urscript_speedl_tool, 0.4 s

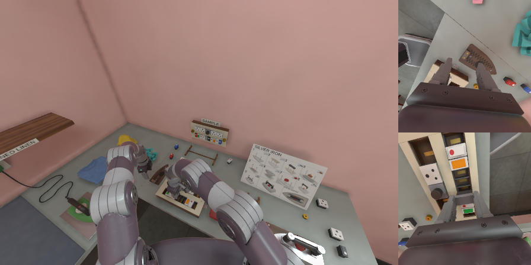R -134 808 394, 0 100 -1, -41 -1 -91, 42. L -344 783 516, 0 100 1, -1 -1 100, 58. Base. Camera 914, 0 64 77, 100 0 0

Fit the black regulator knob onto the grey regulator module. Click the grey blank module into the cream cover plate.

speedl(in_tool([0.002, 0.002, 0.028, 0.01, -0.02, 0.00]), a=5) # right
rq_move(169) # right
speedl(in_tool([0.000, 0.000, 0.000, 0.00, 0.00, 0.00]), a=5) # left
rq_move(98) # left
set_base([0.000, 0.000, 0.000])
